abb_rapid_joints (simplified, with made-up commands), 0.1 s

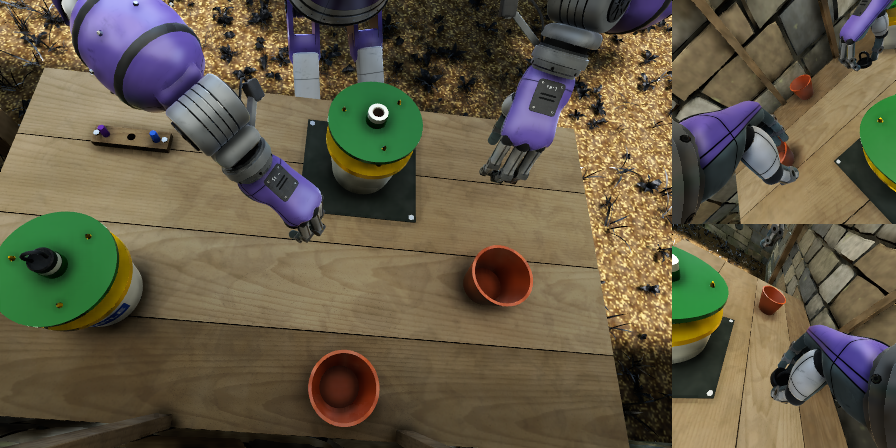R joints 151 60 -121 102 -66 46 161, 542 -215 163, 1 -1 -100, 64 77 0, 28, tips 15 23 125, 21 67 126, 4 66 125, -12 60 122. L joints 136 47 -85 115 80 -72 44, 519 89 241, 0 0 -100, -90 44 0, 44, tips 15 -17 124, 21 -76 125, 4 -76 125, -12 -77 122. Torso joints 357. Base. Camera 781 -251 751, -34 15 -93, 19 98 9
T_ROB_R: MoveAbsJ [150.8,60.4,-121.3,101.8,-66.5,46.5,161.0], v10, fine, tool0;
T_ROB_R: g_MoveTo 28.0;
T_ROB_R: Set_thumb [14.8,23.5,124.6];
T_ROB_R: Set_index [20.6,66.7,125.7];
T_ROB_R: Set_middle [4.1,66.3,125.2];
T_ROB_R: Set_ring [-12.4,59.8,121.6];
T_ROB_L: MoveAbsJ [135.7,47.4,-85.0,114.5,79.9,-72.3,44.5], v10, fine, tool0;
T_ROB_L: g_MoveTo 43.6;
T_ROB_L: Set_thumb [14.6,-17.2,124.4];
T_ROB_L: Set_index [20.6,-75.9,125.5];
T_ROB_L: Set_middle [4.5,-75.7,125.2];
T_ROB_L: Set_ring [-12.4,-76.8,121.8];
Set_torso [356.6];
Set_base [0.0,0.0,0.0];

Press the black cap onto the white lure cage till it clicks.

T_ROB_R: MoveAbsJ [152.3,60.4,-117.8,108.3,-64.8,49.7,160.6], v300, fine, tool0;
T_ROB_R: g_MoveTo 13.1;
T_ROB_R: Set_thumb [15.8,30.3,123.4];
T_ROB_R: Set_index [21.0,61.8,124.6];
T_ROB_R: Set_middle [4.3,64.6,124.6];
T_ROB_R: Set_ring [-12.4,59.7,121.6];
T_ROB_L: MoveAbsJ [135.8,47.5,-85.0,114.5,80.0,-72.4,44.4], v10, fine, tool0;
T_ROB_L: g_MoveTo 43.9;
T_ROB_L: Set_thumb [14.6,-17.3,124.4];
T_ROB_L: Set_middle [4.5,-75.8,125.2];
T_ROB_L: Set_ring [-12.3,-76.4,121.8];
Set_torso [355.6];
Set_base [-0.1,-0.1,0.0];
